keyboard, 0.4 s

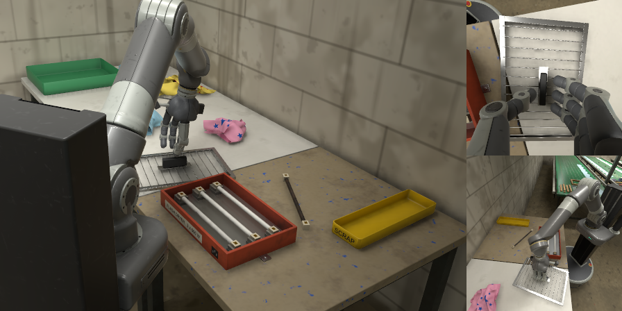R -154 663 1403, -20 98 -2, -34 -5 94, 29, tips 0 -27 176, 30 25 178, 0 25 178, -30 25 178. Base. Camera 751, 2 44 90, 100 -5 0

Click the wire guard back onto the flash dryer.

> a1 f30 s1 q1 z2 index 0 1 0 ring 0 1 0
